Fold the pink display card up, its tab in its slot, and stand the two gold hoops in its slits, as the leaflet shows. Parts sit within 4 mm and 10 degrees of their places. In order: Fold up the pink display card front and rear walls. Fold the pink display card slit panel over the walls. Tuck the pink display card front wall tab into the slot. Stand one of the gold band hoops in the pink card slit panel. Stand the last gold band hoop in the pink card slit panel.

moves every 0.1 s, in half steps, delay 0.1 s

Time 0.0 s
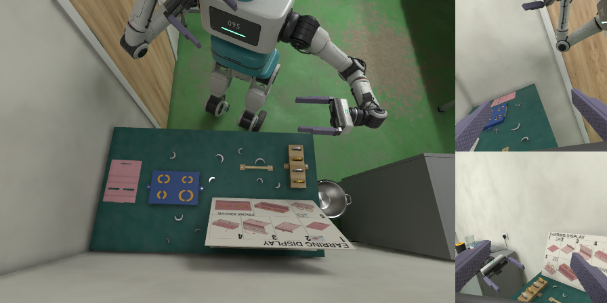C573 R494609370567507426428531438128e409668411 L566669336401507508510522597128e639689401

hold
R500494500 L500494500
R500480500e500480500 L500480500e500482500
R500464500e500464500 L500464500e500464500
R500454500e500454500 L500454502e500456500
R500452500e500452498 L500454500e500456500
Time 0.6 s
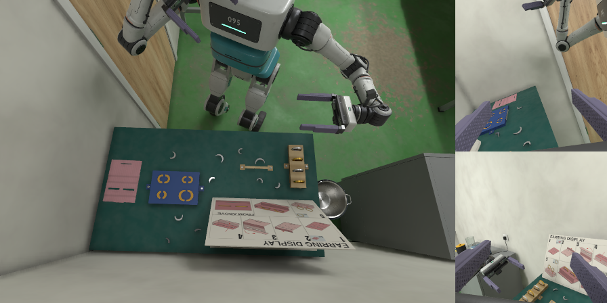C573 R494602370567507426428531438128e409660410 L566662336401507508510522597128e639683401

R500456500e500456500 L500456500e500456500
R500468500e500468504 L500468500e498460502
R500486500 L500484500e498476502
hold
hold
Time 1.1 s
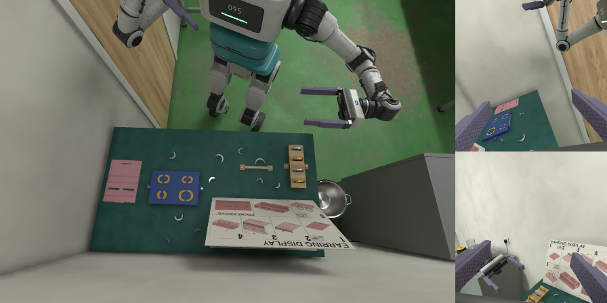C573 R494595370567507426428531438128e409653411 L566655336401507508510522597128e639675401

R500498500
hold
hold
B502500505
B505500514
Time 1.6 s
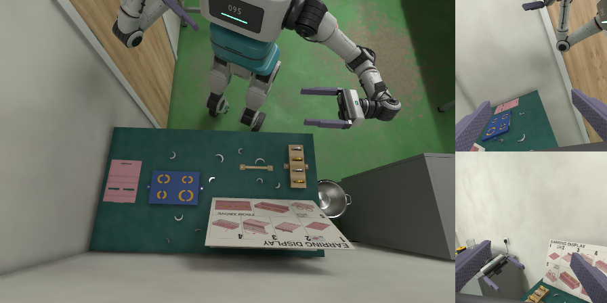C573 R494595370568507427429531437128e409653410 L566654336401507508509522597128e639675402

B510500526
B515501538
R502500498 L502502500 B519501549
B522501557
L502500500 B524501564
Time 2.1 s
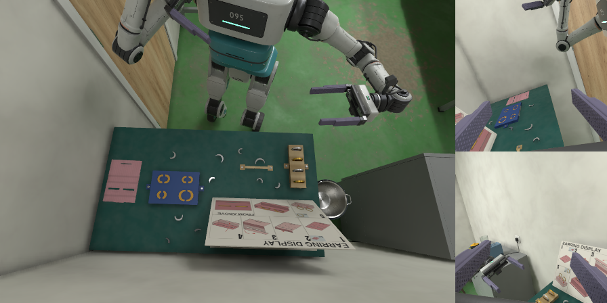C573 R504595358578507438439531427128e413653384 L580655337401507492494522597128e641675412

B526502569
B528502573
B528502575
L500500500 B528502575
B528502573
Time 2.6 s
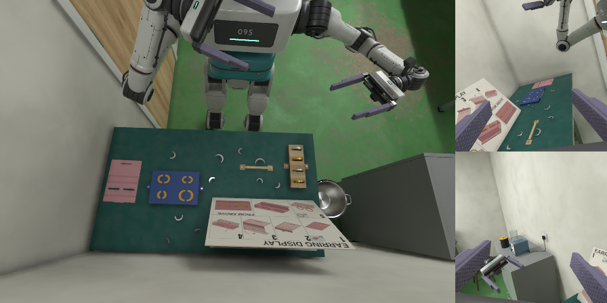C573 R525595342592507462462531413128e431653341 L604654342407507464467522592128e642675432

B526502569
B523501563
B521501555
B518501546
B514501536
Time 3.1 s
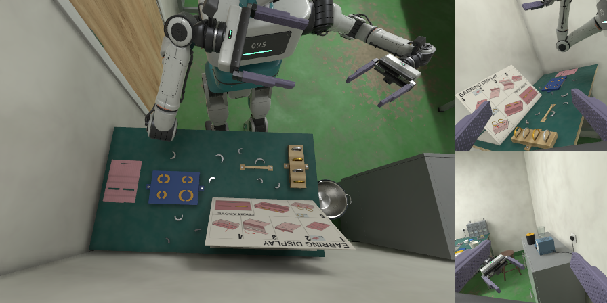C573 R545595333599507485483532407128e453653311 L622655351417507444447522582128e638675448

L498500499 B509500525
B504500513
R497500501 B501500501
B500500490
R498500499 L498500499 B500500481
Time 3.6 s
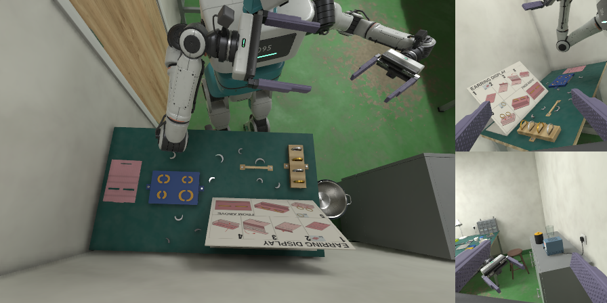C573 R549595332599507488487531406128e458653306 L625655353419507441444522580128e637675450

B500500471
R498500499 B500500462
L499500497 B500500453
B500500445
B500500439
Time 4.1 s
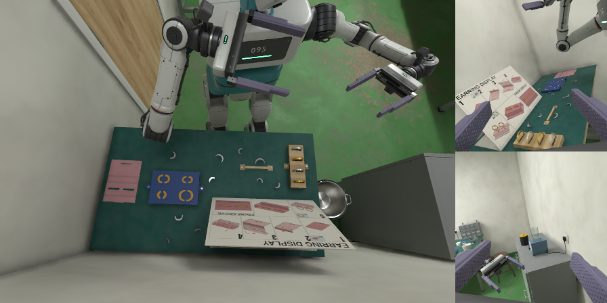C573 R536595328596507473472531409128e442653317 L614655336411507455457522588128e642675430

B500500433
B500500428
R498500499 B500500425
B500500423
L498500500500500500500 B500500422
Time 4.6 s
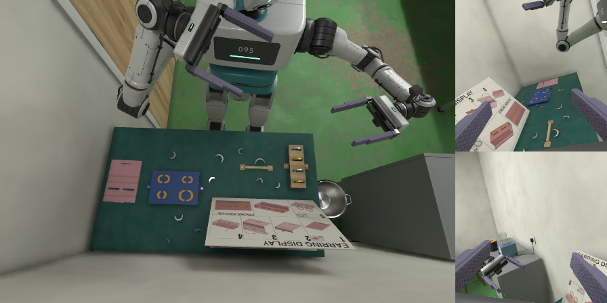C573 R512595327585507447448531421128e419653343 L591655313402507481483522596128e644675395

B500500422
B500500424
B500500427
B500500431
L502500500 B500500437
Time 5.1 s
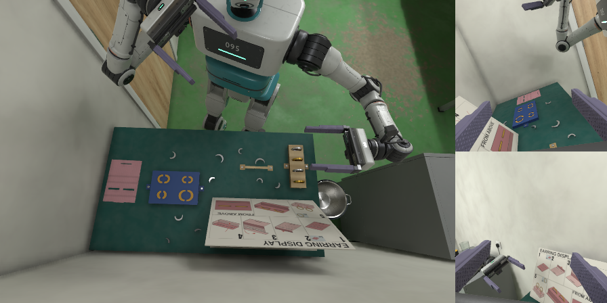C573 R489595332566507425427531439128e405653374 L560655297401507511512522597128e634675360

B500500444
R502500500 B500500451
B500500459
L502500501 B500500468
B500500477
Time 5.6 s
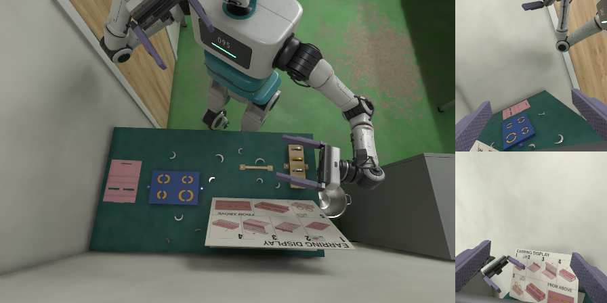C573 R476595339551507415418532453128e400653396 L539655292404507528529522593128e624675341

B500500487
R502500499 L502500499
hold
hold
hold
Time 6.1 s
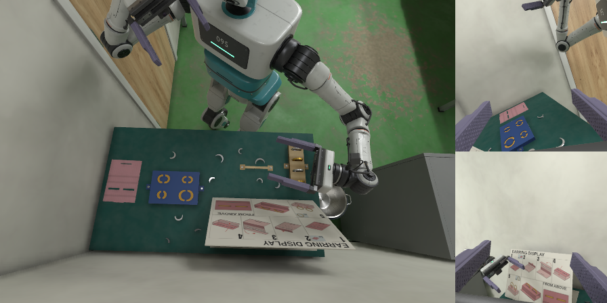C573 R475595340550507413417531455128e400653398 L537655291405507530531522593128e622675339

hold
R491512493503502501460 L488508502500500500460
R479528484505502502460 L470518504499500498460
R462550471508504506460 L446532509501498496460
R451570462512508509460 L427546511501498496460
R445578458512508511460 L417552512501498496460
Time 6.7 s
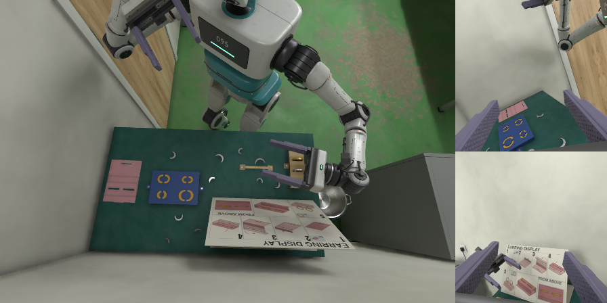C573 R469603335547513413414531459088e400661404 L528660293405509529531521593088e621676338

R442580455514508510460 L415554511500496494460e493502486
R442582455514508510460 L412554510500496494460e492498477
R442582455514508510472 L412552508500496494460
R442582455514508510500 L410548502
R442582455514510510500 L408546498500496494500
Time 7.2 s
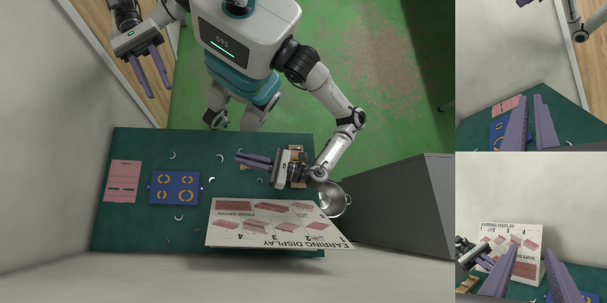C573 R453626323539528412409527469044e400671413 L504674296405513528530519593000e617677331

R442582455514510510500 L406546493500494489500
R440580457514508510500 L405544489501492485500
R440580457514508510500 L405542485501490478500
R442582457514510510500 L409540481501486472500
R440580456514510510500e509512497 L409538477502484470500e433488430
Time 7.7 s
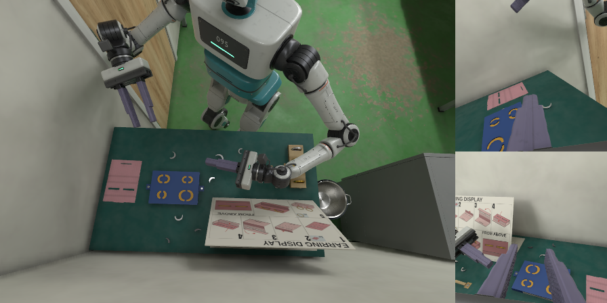C573 R436649310528543414405522479044e401675417 L478687294406526523527514595000e605675313

R440580457514508510500 L407536476502484470500e415502439
R440582457514508510500 L406536474502484470500e400510444
R440580457514510510500 L405534472502486470500
R442578457512510511500 L405532470503486471500
R442578457512508511500 L407530471501486472500
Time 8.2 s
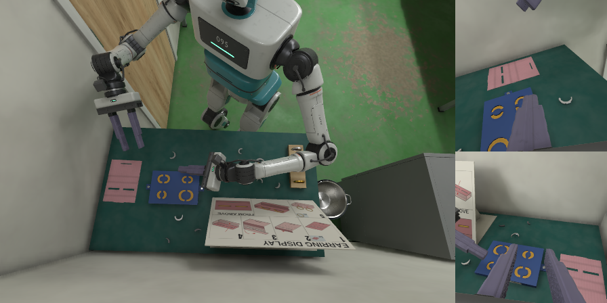C573 R420671298517557419402515490044e403676413 L452696287415551512518506598000e576677299

R440580457514508510500 L407532471501486472500
R440578457514510510500 L407530471503486471500
R440578457512510511500 L410530473501486472500
R440578457512508511500 L417526474500486475500
R441576459512508509500 L438520481502490480500
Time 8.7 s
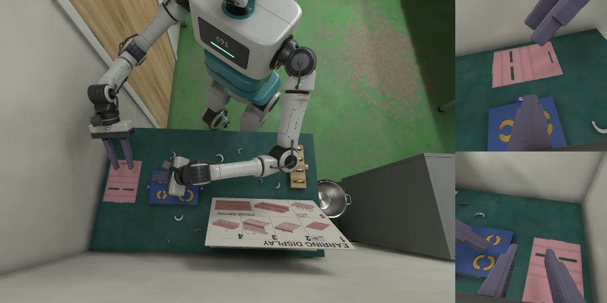C573 R403694286505568427400506499044e406675404 L426705280430571504507501600000e542672296

R448570461512508509500 L462512488500494487500
R462550471509508507500 L483506493500496494500
R474530481506506504500
R487514492
hold
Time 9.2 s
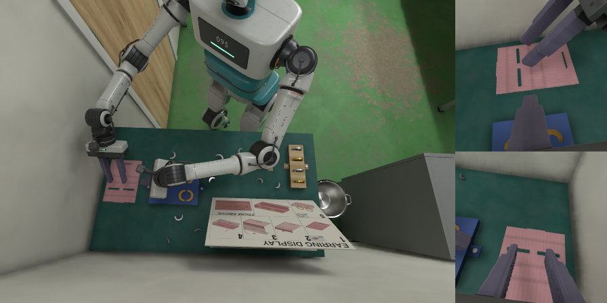C573 R392709279497575433400500504044e410672396 L419707278436577502503500600000e533669297

hold
hold
R499500498
R500506494
R500514483
R497526473
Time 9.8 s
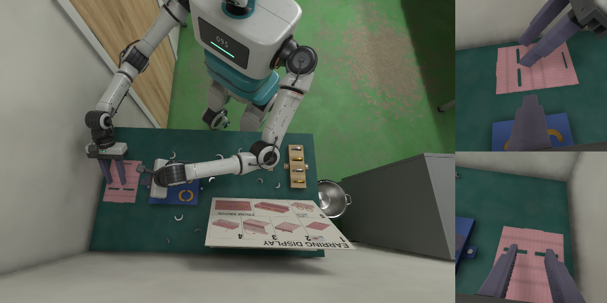C573 R392711277497574433400500505044e411671394 L419707278436577502503500600000e533669297

R496538465
R496542472501500502500
R498534484
R499520496
R500510500
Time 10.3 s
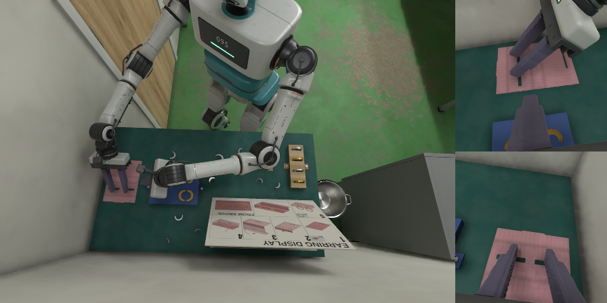C573 R391719271497575433400500504044e416670388 L419707278436577502503500600000e533669297

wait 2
R500502500500500500460
R500502500500500500460
R500502500500500500460
hold
R500502500500500500474
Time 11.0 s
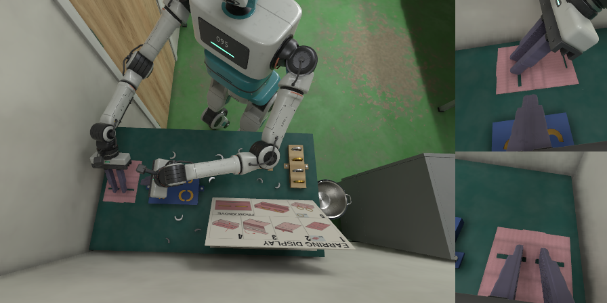C573 R391720271497574433400500504014e416670388 L419707278436577502503500600000e533669297

hold
hold
hold
R501500510
R507496525
R511496543
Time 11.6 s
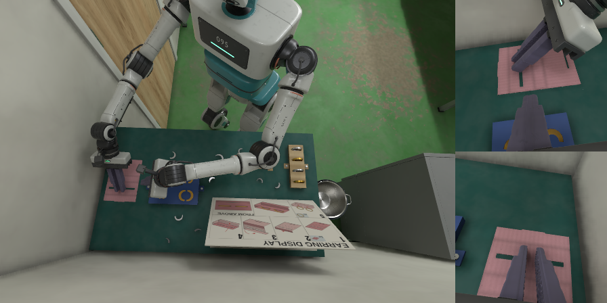C573 R392719274497574433400500505013e414672391 L419707278436577502503500600000e533669297

R516498556500498500500
R518500562e482536564
R519500561
R518500562
R516500558500498500500
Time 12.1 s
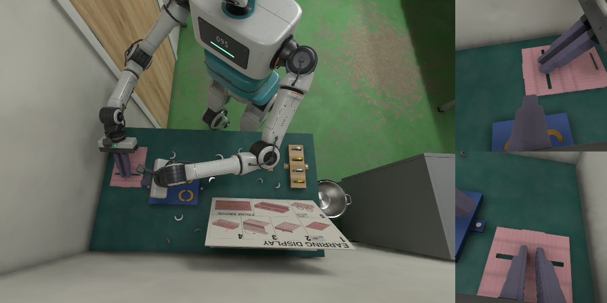C573 R397719290497574433400499504013e409681409 L419707278436577502503500600000e533669297

R514502546
R509504533501498497516 L497500499
R503504516 L489502500
R501500504 L477504500
R501492502 L458506500
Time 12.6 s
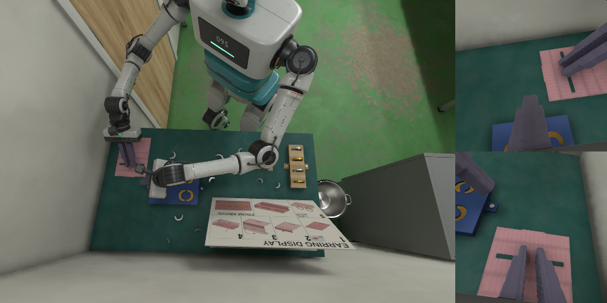C573 R399720298498574433400500503030e407683417 L416708278436577502503500600000e531668298

R503480501500500500536 L446506502
R506464506 L454506501
R513454512 L470504500
R515462512 L487500500
R512476509 L496500501
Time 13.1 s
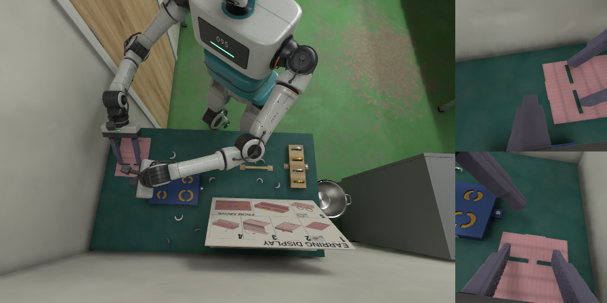C573 R401711300498574433400500503066e405681418 L406709278436577502503500600000e520665302

R504488505
hold
hold
hold
R501508491 L492508503
R500518481 L482516510
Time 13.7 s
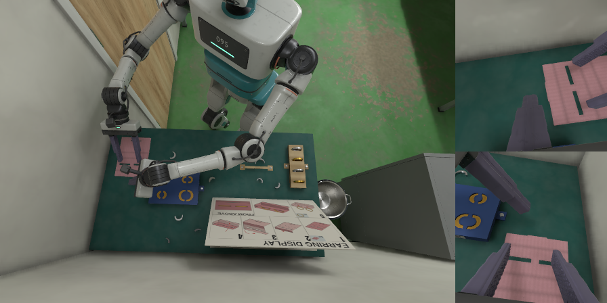C573 R402709301498574433400500503066e405681417 L406709278436577502503500600000e519665302

R498530471 L469528520
R499538466 L465538521
R500536477 L474534516
R500528489 L490528508498498501500
R501524497 L499520503
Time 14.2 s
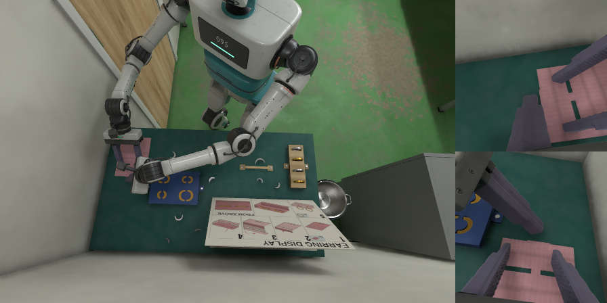C573 R402718294498574433400500503066e408683412 L399717283436577502503500600000e513666308

R500522500 L500512500
R501520502 L498506501
hold
hold
L499504504
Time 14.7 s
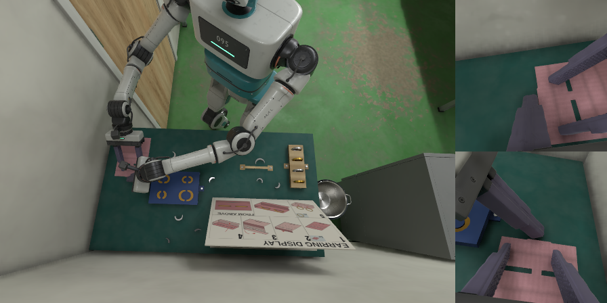C573 R402719293498573432400500503066e409683413 L399720283436577501502501600000e513666308

L500504511
L500502511
hold
L498496505
L498492505
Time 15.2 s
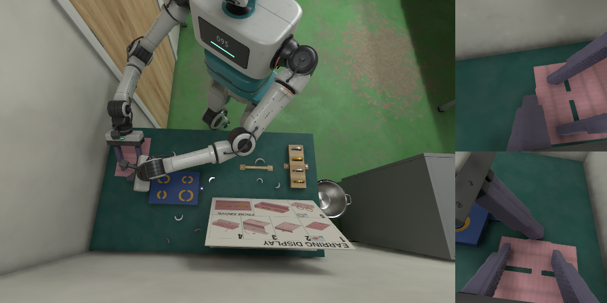C573 R402719293498573432400500503066e409683413 L399719284436577500502501600000e514667308

L498488507
L498488507503502501500
L499488509
L498488511
L498488513
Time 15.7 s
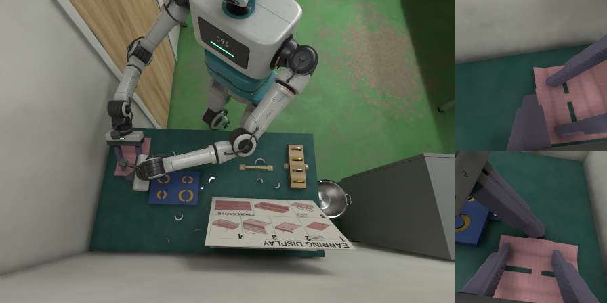C573 R402719293498573432400500503066e409683413 L399717285435576500502501600000e514667307

L498488513
L498492513
L498494513
L498496505
L500500487
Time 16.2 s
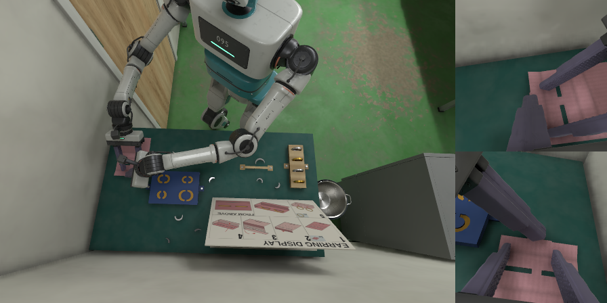C573 R402719293498573432400500503066e409683413 L399714287435576501502500600000e515667306

L505500477501500502500
R501518502 L512504474500500506500
R501502504 L524508479502500512500
R500486511502500499500 L533510486502500516500
R503478544490500501500 L536512494500500517500
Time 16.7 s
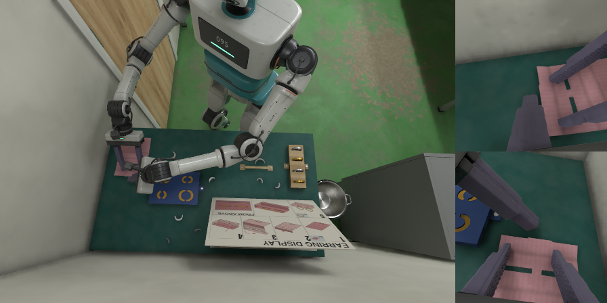C573 R402718294498574433400500503066e408683413 L404716282429571502502500600000e524672303

R505476575477500502500 L534512499501500515500
R508490588472500499500 L524512502501500510500
R508500584472498499500e512520631 L513512502500500506500
R507512557481498500500e515512590 L507510502e509514507
R504522528
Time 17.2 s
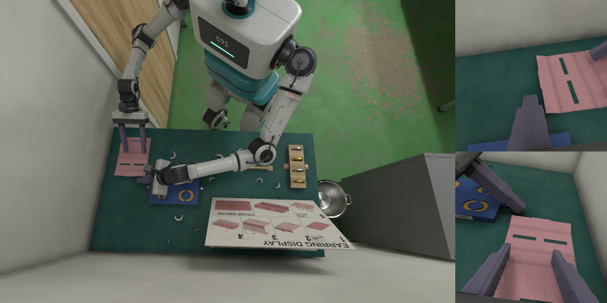C573 R404716314498558418400500502066e409688444 L410719282424564502502500600000e534679303

R501528510
R501524504
R501518504 L498500501
hold
R499518503
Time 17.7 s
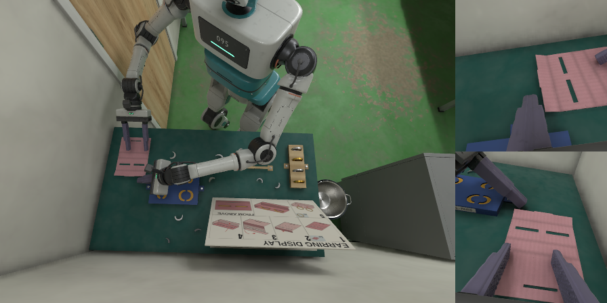C573 R404719315498556417400500502066e410689446 L410719282424564502502500600000e533679303

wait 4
L499502498
hold
hold
hold
L498502511501500502500
L499500522
L500492517
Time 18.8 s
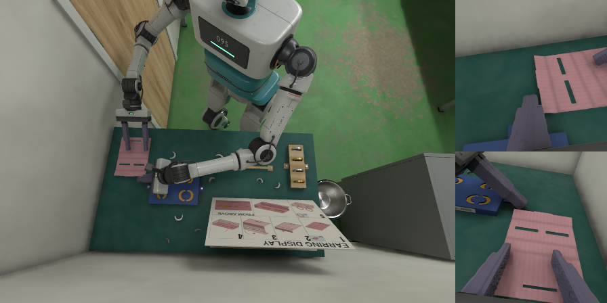C573 R404719315498555417400500502066e410689446 L410719284423564502502500600000e534680304

L500478511
L500470513
L500464517
L500460523
L501460532
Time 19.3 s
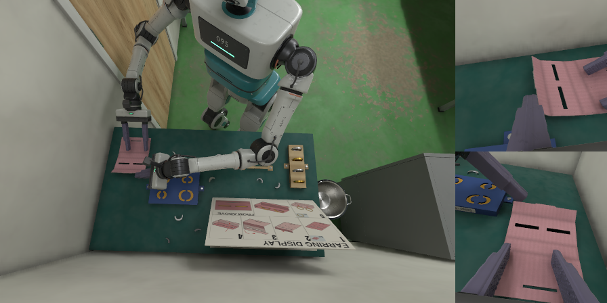C573 R404719315498555417400500502066e410689446 L410710287423564501502500600000e535678302

L501472538
L500490542
L500514547
L500534549
L501546551
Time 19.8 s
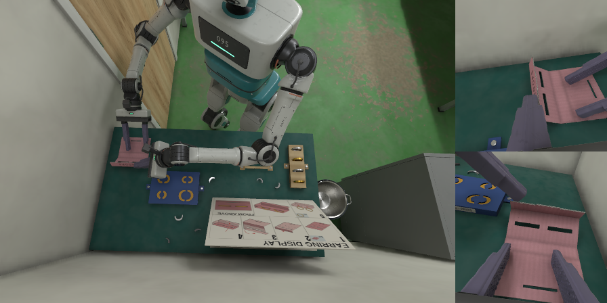C573 R404719315498556417400500502066e410689446 L410708298423563501502501600000e536680303

L500548549
L499524540
L499494528
L500486525
L500490525
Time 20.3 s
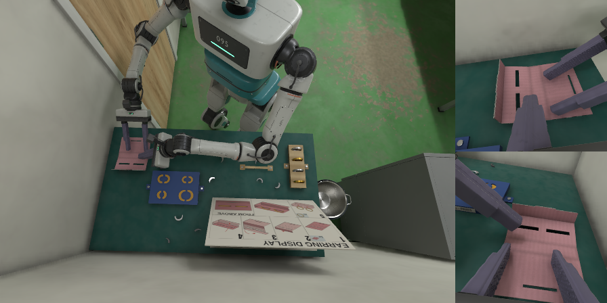C573 R404719315498556417400500502066e410689446 L411712308423564502502500600000e536684306

L500496519
L498498513
L492490507
L486480507
L486480509
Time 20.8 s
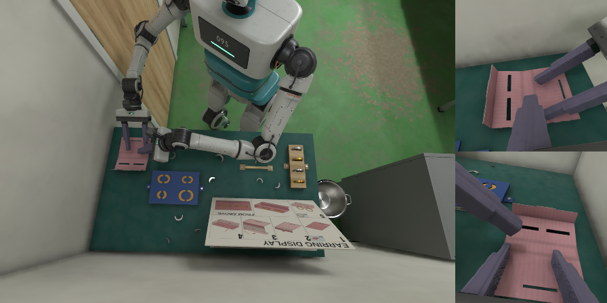C573 R404719315498556417400500502066e410689446 L409709312423564502502500600000e534683306

L492488513
L497496516
L499504515
R501508502 L498508513
R500500506 L499508509
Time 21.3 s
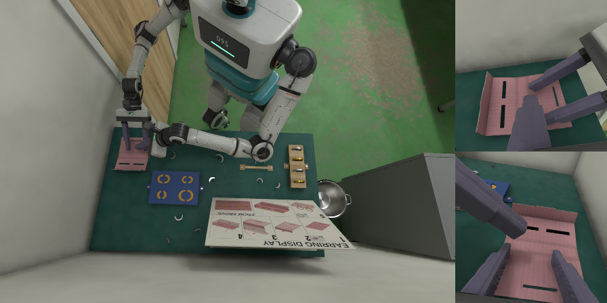C573 R404719316498556417400500502066e409689446 L408707316423564502502500600000e533684307

R499496528 L500508506494500500500
R501494551502500499460 L500506506487500500500
R499492570500502500460 L500504506483500500500
R496492578500500500460 L500504506478500499500
R492482575500500500466 L500508506475500500500
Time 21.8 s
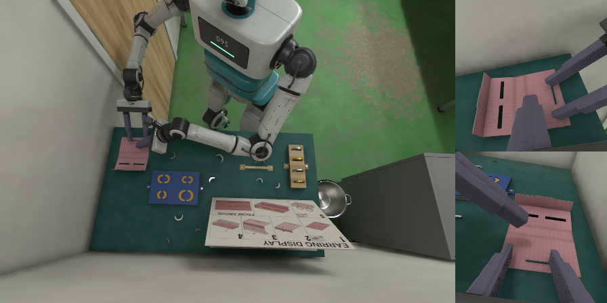C573 R403717330498557418400500503037e408682461 L408709318423564494502513599000e532685309

R490472563 L500508506471500502500
R492474532504500501500 L501508508468500501500
R492478501511498500500 L501508508470500500500e490482489
R491476474518500498500 L499508504481500500500e493474479
R491474457523500498500
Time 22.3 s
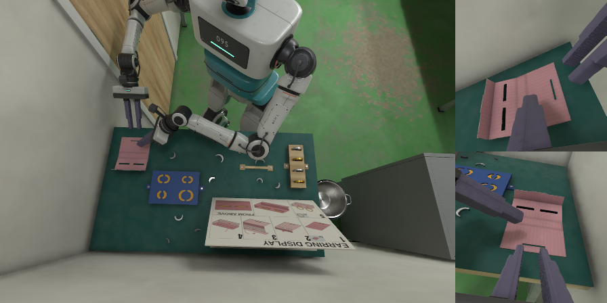C573 R401710336498563423400500503024e404675463 L408711319423559478502538593000e530683308

R492482435521500499500
R494498422517500500500
R495512432513500500500
R499520454509500501500 L502498499504500501500
R498524477 L503490501516500498500
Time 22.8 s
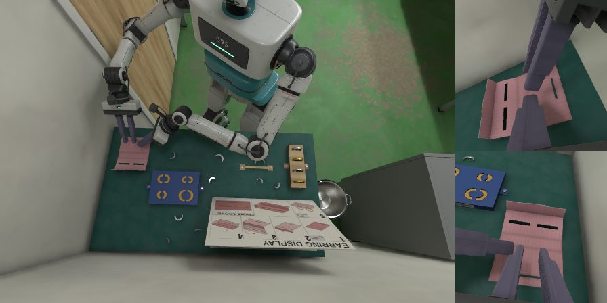C573 R399710319498575433400500502024e402680437 L408711319423559478502537593000e530683308

R499524492 L504484501527500499540
R499516498 L505488502523500500540
L506496506517500500540
R500500500 L508500512519502500540
L512500515523500498540
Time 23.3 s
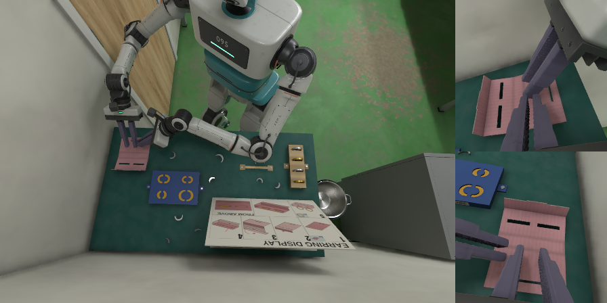C573 R399713318498574433400500502024e402681436 L410709321423563492503516599029e533682306

L510500511519500500540
L505500509513500500540
L502500506506500500540
L501500502502500499522
hold
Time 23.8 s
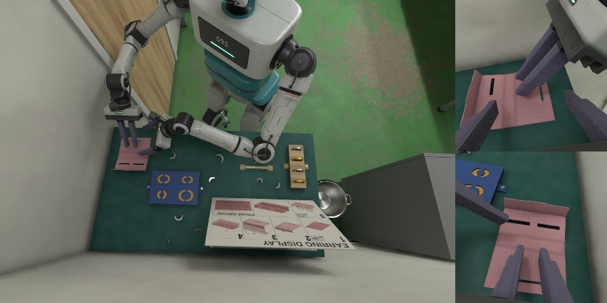C573 R399713318498574433400500503024e402681436 L412709323423564498502506600110e534682306

hold
hold
L500496487503500501460
L498490471504500501460
L497486455506500500460
L496484442508500499500
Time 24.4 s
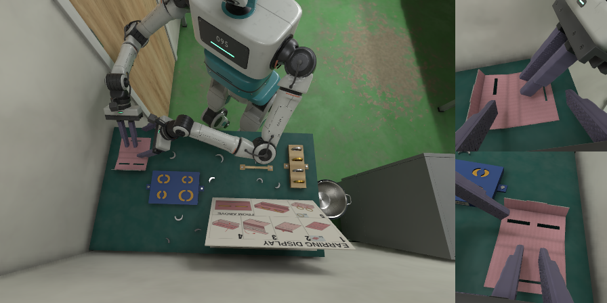C573 R399713318498574433400500503024e402681436 L411707318423564500502503600101e535680303

L497486437506500500460
R500500500500500500519 L498492435503500501460
R502502499496500499500 L498498433500500500460
R505502496489500500500 L498500433500500500460
R511504494483500500500 L498498435
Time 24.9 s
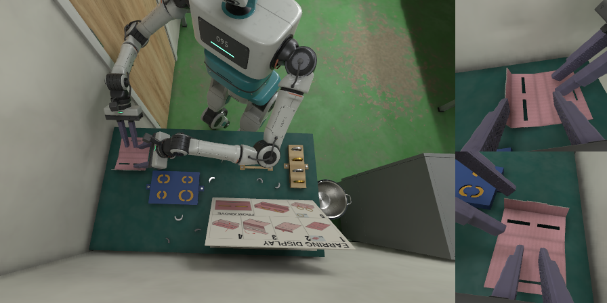C573 R400714318498573431400500503034e403682438 L411705300423564502503500600061e536675299

R515504495475500500500 L499504437498500501460
R515506495471500502500 L498520448498500501471
R517506494469500502500 L500536464
R519506493468500501500 L501550485
R517504494470500500500 L500552500
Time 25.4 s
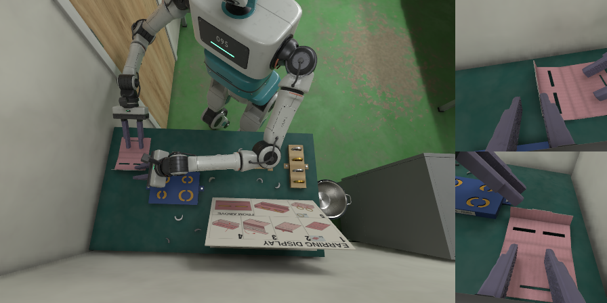C573 R404715316498553416400500503043e410689449 L410710287423564502503500600014e536675299

R513502495475500500500 L498544507
R509504497481500500500 L499530504
R505512496489500500500 L501516502
R502520495496500499500
R501522497
